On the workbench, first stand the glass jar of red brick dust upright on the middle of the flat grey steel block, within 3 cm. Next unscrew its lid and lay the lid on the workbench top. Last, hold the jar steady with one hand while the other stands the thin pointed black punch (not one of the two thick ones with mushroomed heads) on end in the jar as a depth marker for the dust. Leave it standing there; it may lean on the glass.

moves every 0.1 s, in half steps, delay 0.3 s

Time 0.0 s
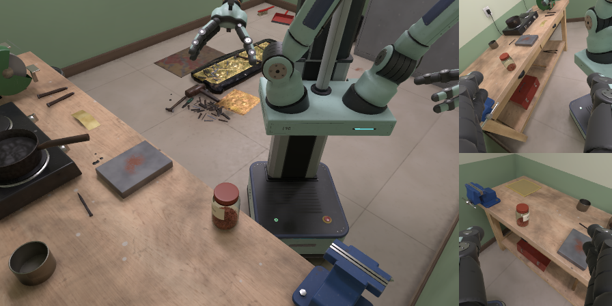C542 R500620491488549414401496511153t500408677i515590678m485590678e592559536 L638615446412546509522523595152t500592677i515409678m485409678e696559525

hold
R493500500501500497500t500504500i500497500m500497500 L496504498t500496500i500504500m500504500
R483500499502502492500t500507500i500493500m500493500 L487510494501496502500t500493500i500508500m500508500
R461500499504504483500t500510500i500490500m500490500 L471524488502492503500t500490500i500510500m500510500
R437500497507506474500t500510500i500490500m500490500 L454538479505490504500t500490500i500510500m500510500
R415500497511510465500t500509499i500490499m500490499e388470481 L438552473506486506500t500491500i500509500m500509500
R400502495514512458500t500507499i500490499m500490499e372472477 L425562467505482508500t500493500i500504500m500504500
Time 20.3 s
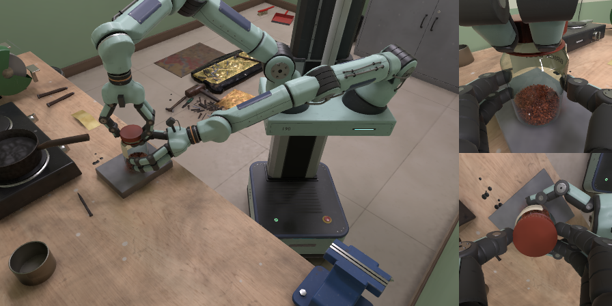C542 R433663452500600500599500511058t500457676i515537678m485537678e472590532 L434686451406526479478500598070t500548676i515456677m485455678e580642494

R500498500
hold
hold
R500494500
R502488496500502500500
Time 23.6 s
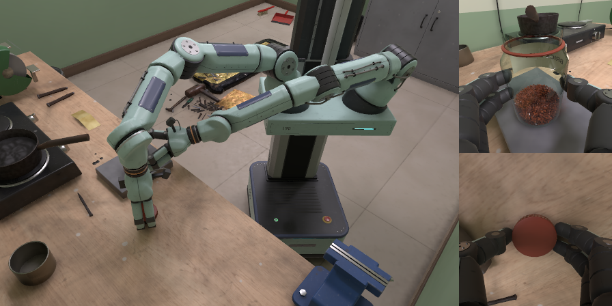C542 R447700405500600500525500403061t500455676i515538678m485538677e471623490 L434686452406526479478500598070t500548676i515456677m485455678e580642494

Rt500494500i500511501m500511501
Rt500490501i500517501m500516501
Rt500491500i500519500m500519500
Rt500496500i500516499m500516499
Rt500501500i500512499m500511499
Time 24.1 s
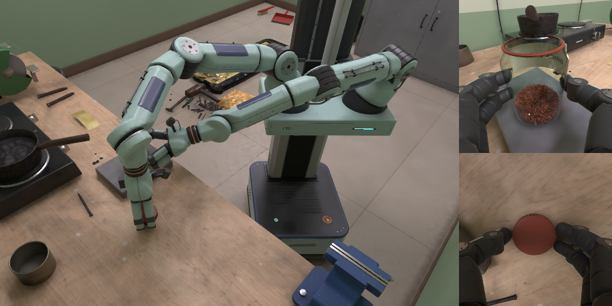C542 R447700405500600500525500403070t500451676i515542678m485543678e471623491 L434686452406526479478500598070t500548676i515456677m485455678e580642494

Rt500502500i500507500m500506500
Ri500503500m500502500
Rt500502500i500501501m500501501
Rt500510500i500491501m500491501
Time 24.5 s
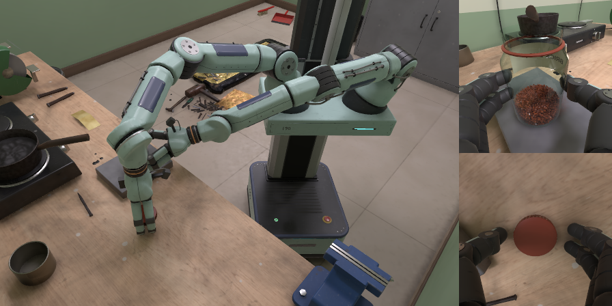C542 R447700405500600499525499403092t500446676i515560677m485560677e471623491 L434686451406526479478500598070t500548676i515456677m485455678e580642494

Rt500517498i500485500m500485500
Rt500519497i500481499m500481499
R501496502t500491500i500498500m500498500
R501486502m500505501
R501478502t500483502i500507501m500506501
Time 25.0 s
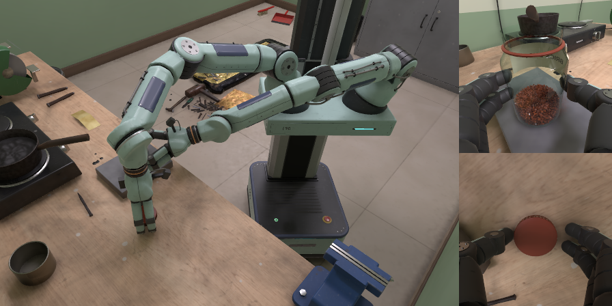C542 R448700405500600499525499403065t500461675i515549677m485548677e471623491 L434686451406526479478500598070t500548676i515456677m485455678e580642494

R501484502t500494500m500503500
Rt500499500i500501500
hold
R500494500
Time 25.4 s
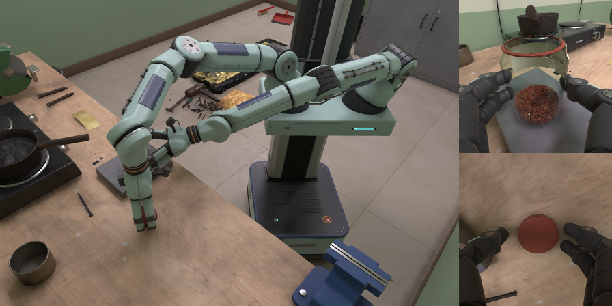C542 R448698405500600500525500403085t500445677i515552678m485552678e472621490 L434686452406526479478500598070t500548676i515456677m485455678e580642494

R500478500
R500462500
R500454500 Li500519498
R502458499 L501498502
R502476499
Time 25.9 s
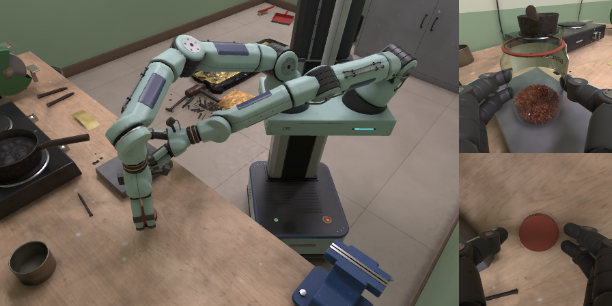C542 R447696405500600500525500403085t500446676i515553678m485553678e472620490 L434686451406526479478500598070t500548676i515456677m485455678e580642494

hold
hold
hold
hold
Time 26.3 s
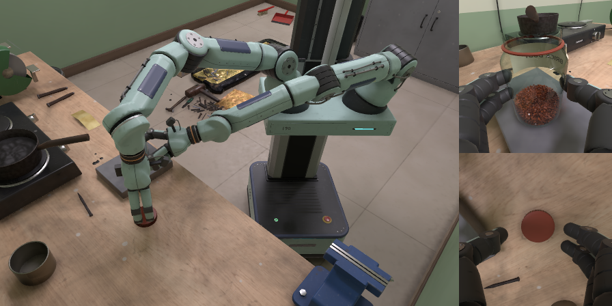C542 R447688405500600500525500403085t500446676i515553678m485553678e474616490 L434686452406526479478500598070t500548676i515456678m485454678e580642494

Ri500501500
Rt500493503i500508502m500507502
Rt500481504i500519503m500519503
Rt500472502i500531501m500531501
Rt500474498i500529498m500529498
Rt500482497m500519497
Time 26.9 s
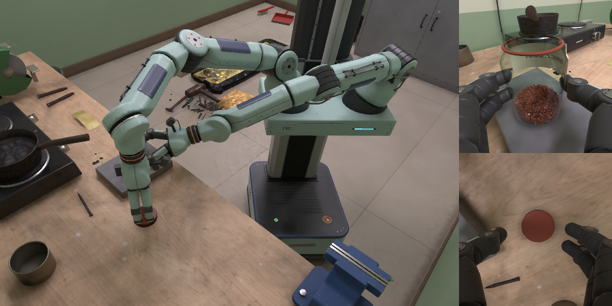C542 R447688405500600500525500403094t500441678i515557679m485557679e474617490 L434686452406526479478500598070t500548676i515456678m485454678e580642494

Rt500493498
Rt500495498
Rt500497499
R498498501500502500500t500501499i500498500m500498500
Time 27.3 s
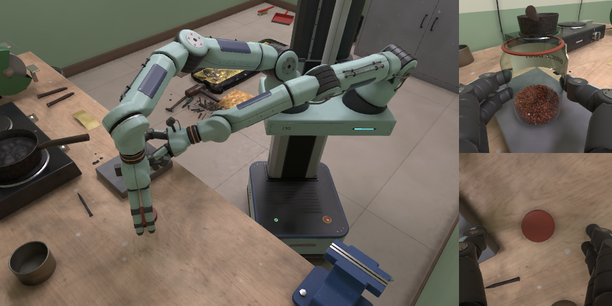C542 R447688405500600500525500403153t500411678i515590679m485590678e474617490 L434686452406526479478500598070t500548676i515456678m485454678e580642494

R491498501498508501500t500506500i500495500m500494500
R481498500498516504500t500509500i500492500m500491500
R465496501497530507500t500510500i500490500m500490500
R451496500495542508500t500510500i500490500m500490500
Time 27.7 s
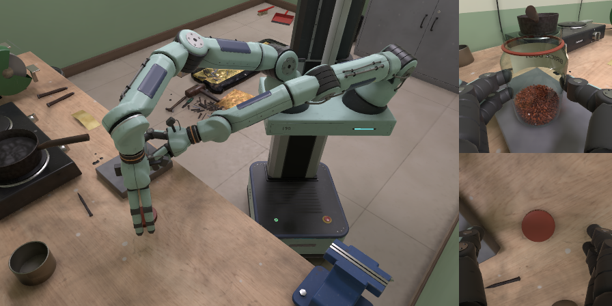C542 R447688405500600500524500403153t500410677i515588679m485589678e474617490 L434686452406526479478500598070t500548676i515456678m485454678e580642494

R434496501492554510500t500508499i500490499m500490499e493514497
R426498502490562511500t500506499i500490499m500490499e493518497
R423502506490564511500t500505500i500490500m500490500e494518499
R423508509489564512500t500506500i500490500m500490500e493518500
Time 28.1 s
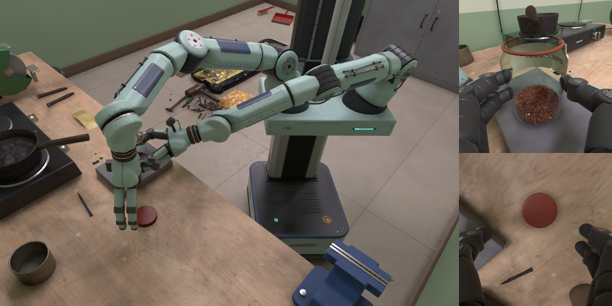C542 R439688405495600498500498400130t500423677i515576679m485576679e474617490 L434686452406526479478500598070t500548676i515456678m485454678e580642494

R423512513488564510500t500507500i500489500m500489500e490520504
R426514514486562509500t500508500i500489500m500488500e489522502
R435516513488556507500t500509500i500489500m500488500
R448514512489546505500t500509500i500489500m500489499
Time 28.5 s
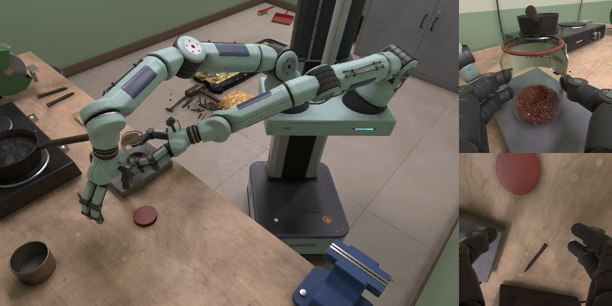C542 R422689406486599495456489411110t500430676i515563678m485563678e473621489 L434686452406526479478500598070t500548676i515456678m485454678e580642494

R465510508492530503500t500509500i500488495m500489494
R477506505497518502500t500508500i500488490m500489489
R491502501t500509500i500489485m500489485
Rt500509498i500491487m500495493
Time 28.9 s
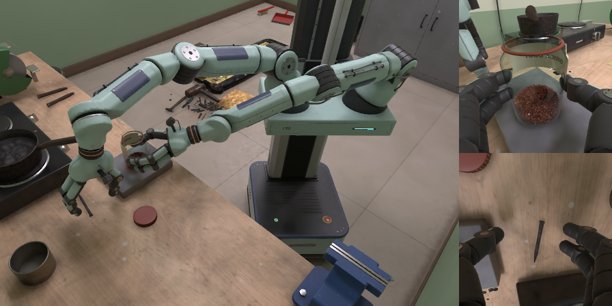C542 R409692409481598493427481435086t500441676i515550678m485549677e471626488 L434686452406526479478500598070t500548676i515456678m485454678e580642494

Rt500510492i500497493m500496493
Rt500511487i500498496m500497496
Rt500510485i500499499
Rt500507494m500501500
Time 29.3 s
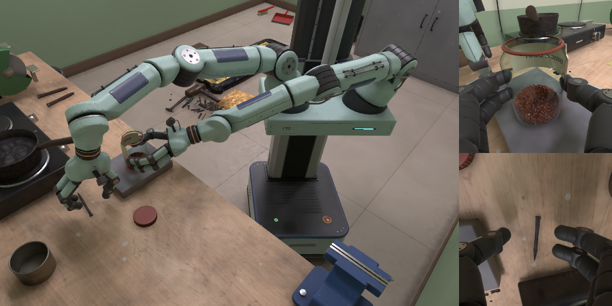C542 R407692410480598493424480439061t500452675i515534662m485536664e472627487 L434686452406526479478500598070t500548676i515456678m485454678e580642494

Rt500499502i500498499m500499499
Rt500498504i500498499m500498499
Rt500502501i500495499m500495499
R500500500t500503494i500497500m500497500
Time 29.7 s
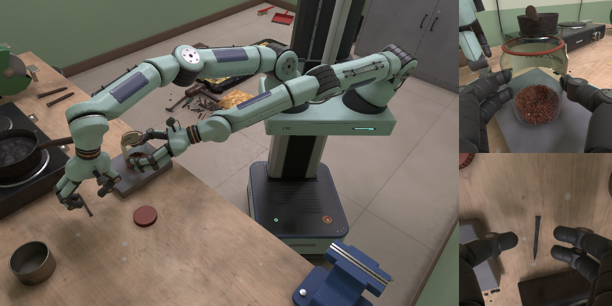C542 R407692410480598493424480438047t500464662i515533660m485534660e472627487 L434686452406526479478500598070t500548676i515456678m485454678e580642494

R500502500t500506494i500495501m500495501
R499506498499500498500t500507496i500493501m500493501
R496510498t500509499i500491501m500490501
R495514496499500498500t500511500i500495500m500495500
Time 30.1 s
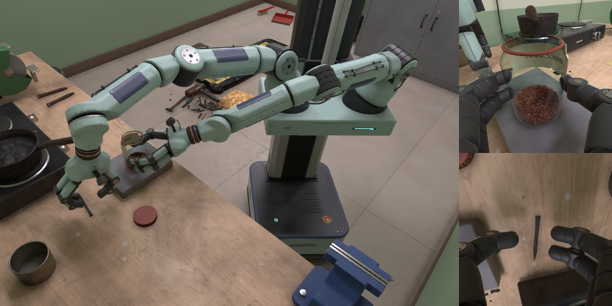C542 R407693410480598493424480438042t500465661i515529659m485530659e472627487 L434686452406526479478500598070t500548676i515456678m485454678e580642494

R495516496t500505500i500499500
R497516495499500498500t500500498i500497498m500497498
R497516495t500497500i500498500m500498500
R497516495497500499500t500502500i500498500m500498500
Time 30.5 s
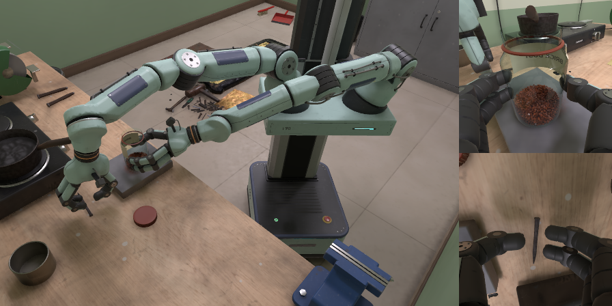C542 R406695409481598493423481439024t500476659i515522660m485522660e472630486 L434686452406526479478500598070t500548676i515456678m485454678e580642494

R495516496t500502500
R494516499499500498500t500506497i500496498m500496498
R495518496t500502500i500499500m500499500
R498518497t500502499i500498499m500498499
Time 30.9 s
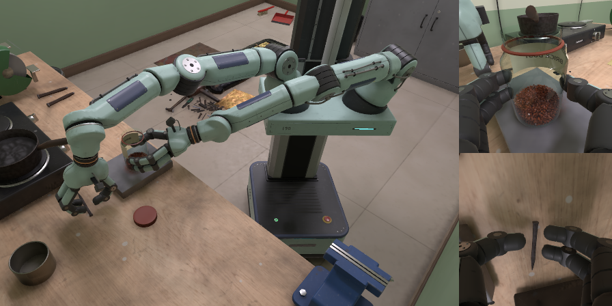C542 R406699408482598492423481439022t500476659i515520660m485520660e473633484 L434686452406526479478500598070t500548676i515456678m485454678e580642494

R499518498t500500502i500501501m500502501
R497516499t500500501i500501501
R499514498
R500510500
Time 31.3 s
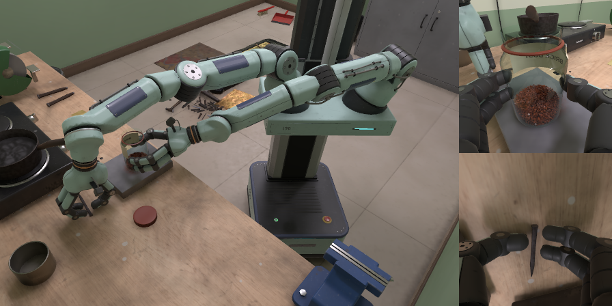C542 R405702407483598491423481439017t500479657i515518659m485518659e474637481 L434686452406526479478500598070t500548676i515456678m485454678e580642494

hold
R500508500
Rt500501501i500498500m500498500
Rt500504501i500495500m500495500
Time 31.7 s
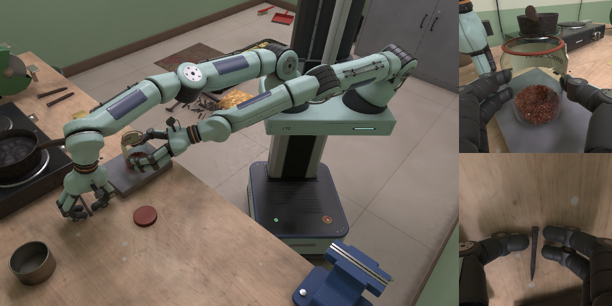C542 R405705407483598491423481439017t500480657i515519660m485520660e474638481 L434686452406526479478500598070t500548676i515456678m485454678e580642494

R499506498i500495500
R498506497498498501500t500503501i500495500m500495500
Rt500503501i500495500m500495500
Rt500503501i500495500m500495500
Rt500503501i500495500m500495500
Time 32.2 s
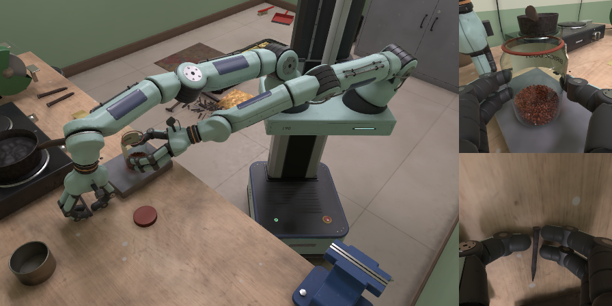C542 R405705408483598492423482439010t500483658i515515660m485516660e474638481 L434686452406526479478500598070t500548676i515456678m485454678e580642494

Rt500498501i500499500m500495500
Rt500501499i500498498m500499499
Rt500502498i500498498m500499498
Rt500503499
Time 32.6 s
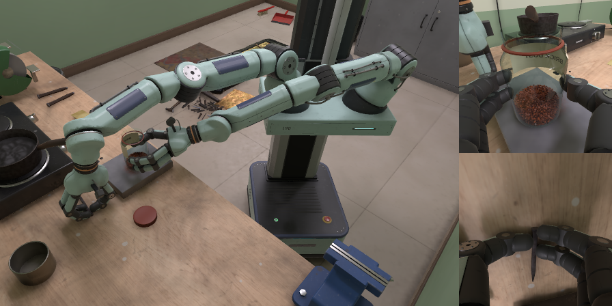C542 R405705407483598491424481438003t500486658i515511661m485511660e473638482 L434686452406526479478500598070t500548676i515456678m485454678e580642494

Ri500498499
hold
hold
R498502501496500498500
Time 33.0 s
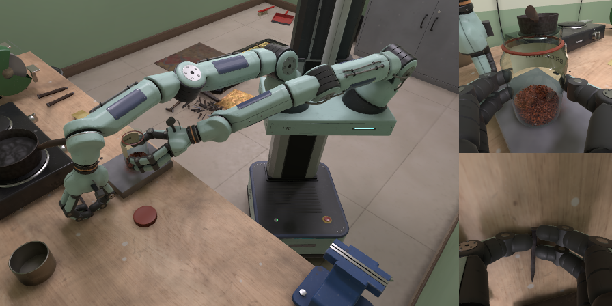C542 R405705407483598491424481438003t500485657i515510660m485510659e473638482 L434686452406526479478500598070t500548676i515456678m485454678e580642494

R498498501494500494500
R498490501489502490500
R499482503483500487500
R502470506479500485500
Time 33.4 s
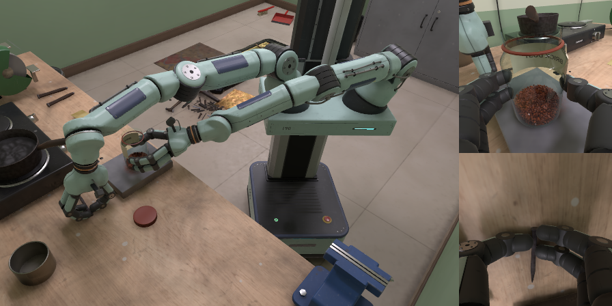C542 R405705407485598489423481439002t500486658i515510660m485510659e472638483 L434686452406526479478500598070t500548676i515456678m485454678e580642494

R503460508478500483500t500503499i500497499m500498500
R513444506479498482500t500504498
R524430508481496486500i500496499m500497499e472466565
R538414511481496488500t500505497i500495498m500496498
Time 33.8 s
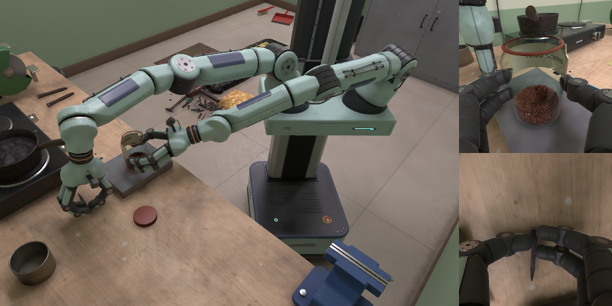C542 R405701408493597478422481441002t500486658i515510660m485510659e469636489 L434686452406526479478500598070t500548676i515456678m485454678e580642494

R547404515480494487500t500506497
R551400517478494483500m500495498
R552402522474494481500t500507496i500494498
R553406528472494478500t500508495i500494497e481476597
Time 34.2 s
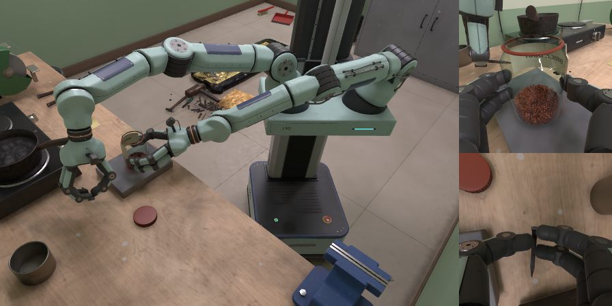C542 R412683409504593463421480442002t500486659i515510660m485510660e462625506 L434686452406526479478500598070t500548676i515456678m485454678e580642494

R555408534468492473500i500493497m500494497
R555412539466492469500
R553414540463490467500t500510494i500492496m500493496
R553416542459490465500
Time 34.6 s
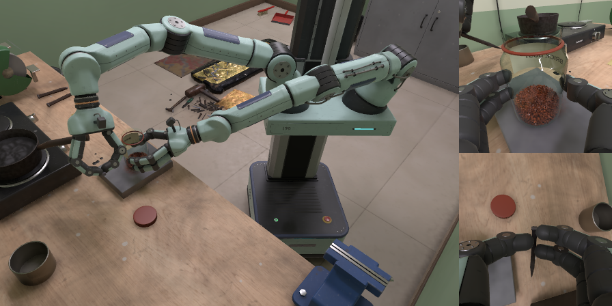C542 R422665413516584449421480442001t500486659i515510660m485510660e459619520 L434686452406526479478500598070t500548676i515456678m485454678e580642494

R548422546458488463500e480556584
R537438555458488463500e478578578
R525458562455486462500
R509478575453488463500
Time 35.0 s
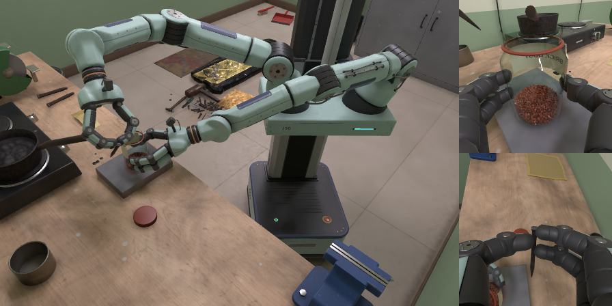C542 R434647421536562431421482442001t500486659i515510660m485510660e456620540 L434686452406526479478500598070t500548676i515456678m485454678e580642494

R499494584454488465500
R493504587461490468500
R490508582468490475500
R493508571478490483500e509572530
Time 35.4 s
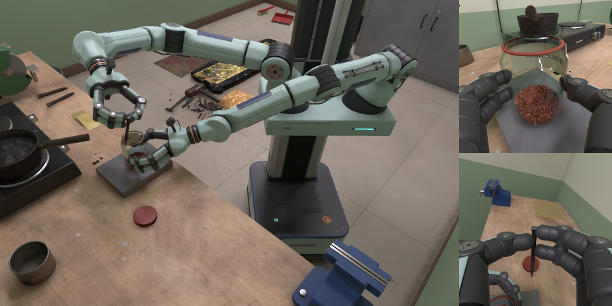C542 R438638437555523420421483441001t500486659i515510660m485510660e452644561 L434686452406526479478500598070t500548676i515456678m485454678e580642494

R494508558486492490500e507544522
R496506538493494493500e506526513
R496504524e502510506
R499500510
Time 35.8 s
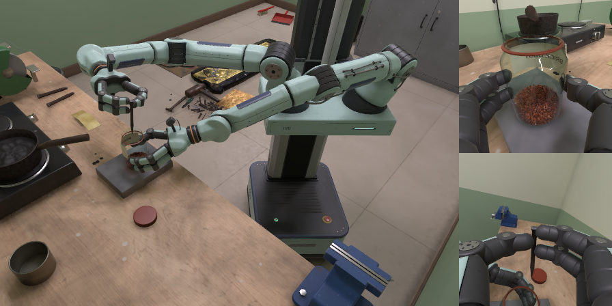C542 R437638452561502421422482440001t500486659i515510660m485510660e454658569 L434686452406526479478500598070t500548676i515456678m485454678e580642494

hold
hold
hold
hold
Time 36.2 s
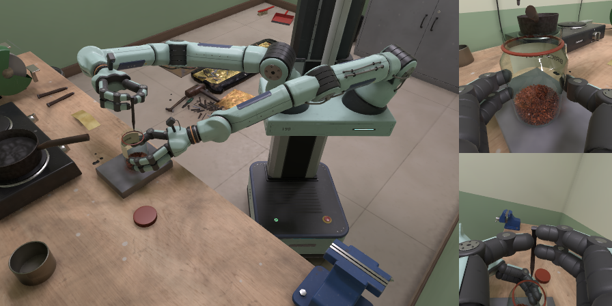C542 R436639455562500422423483439001t500486659i515510660m485510660e454660571 L434686452406526479478500598070t500548676i515456678m485454678e580642494

hold
R500504500
R500512500501500502500
R502524499505500504500t500511493i500493497m500493497
R503534501506500506500 Li500520496m500520496
R503542501507500507500
